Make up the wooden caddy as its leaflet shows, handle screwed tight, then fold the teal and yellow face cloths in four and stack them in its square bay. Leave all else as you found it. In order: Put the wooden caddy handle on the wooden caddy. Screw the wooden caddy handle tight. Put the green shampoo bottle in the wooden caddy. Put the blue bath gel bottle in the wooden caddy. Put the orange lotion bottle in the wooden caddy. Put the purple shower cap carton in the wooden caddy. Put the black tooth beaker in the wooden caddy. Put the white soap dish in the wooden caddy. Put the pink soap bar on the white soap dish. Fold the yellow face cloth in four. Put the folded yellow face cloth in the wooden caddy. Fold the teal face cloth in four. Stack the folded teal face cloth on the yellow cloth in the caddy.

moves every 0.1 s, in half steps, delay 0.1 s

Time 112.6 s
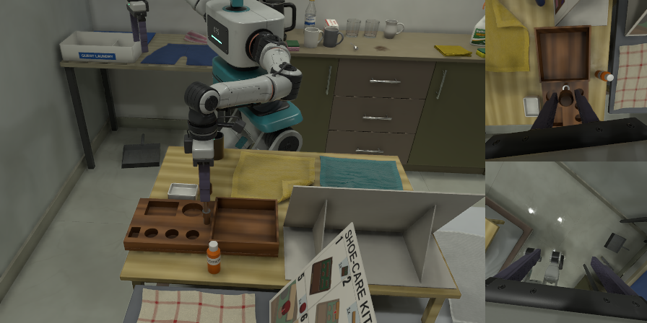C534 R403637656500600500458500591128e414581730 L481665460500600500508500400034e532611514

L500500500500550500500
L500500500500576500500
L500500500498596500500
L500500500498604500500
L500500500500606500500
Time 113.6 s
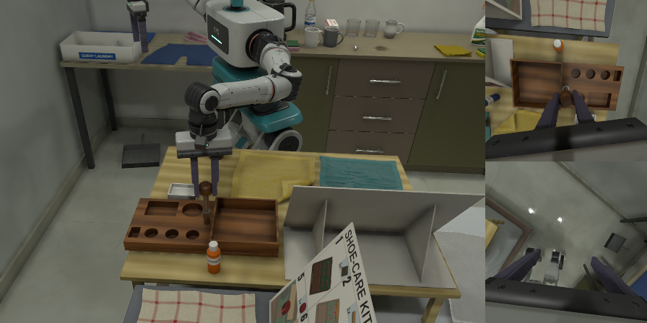C534 R403637656500600500458500591128e414581730 L481665460500600500400500504033e532611514

L500500500500606500500
L500500500498606500500
L500500500498606500500
L500500500500606500500
L498500500500606500500
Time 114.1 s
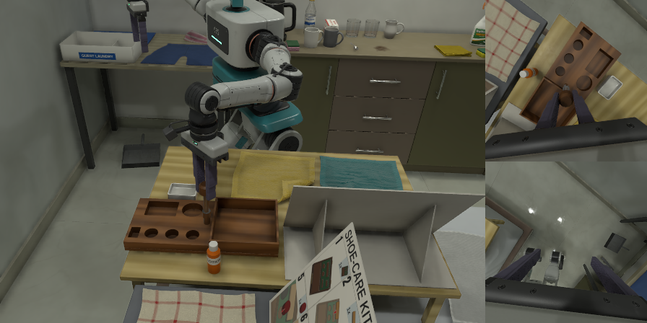C534 R403637656500600500458500591128e414581730 L481665460500600500451500587033e532611514

L500500500500606500500
L500500500500606500500
L500500500498606500500
L500500500498606500500e500494498
L498500500500606500500
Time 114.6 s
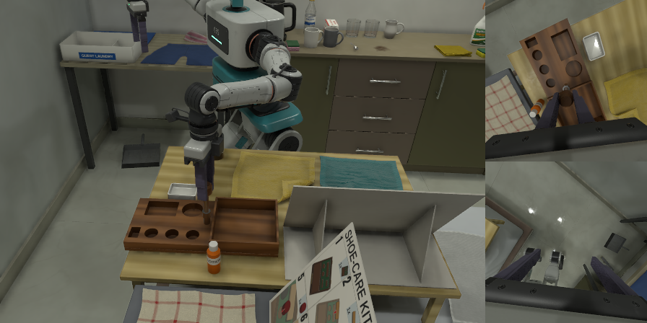C534 R403637656500600500458500591128e414581730 L481665460500600500549500587033e532611514

L498500500500606500500
L500500500500606500500
L500500500500604500500
L500500500498586500500
L500500500498564500500
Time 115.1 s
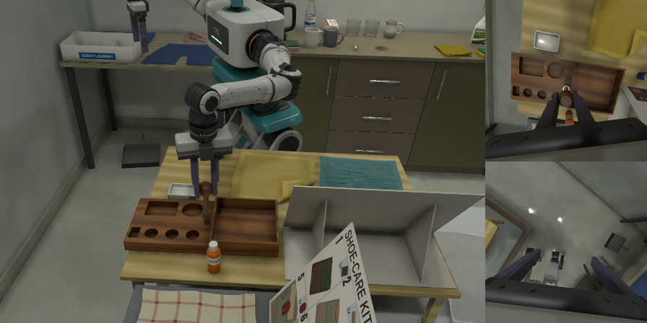C534 R403637656500600500458500591128e414581730 L481665460500600500600500507033e532611514

L500500500500536500500
hold
hold
L500500500500502500492
L500500500500504500500
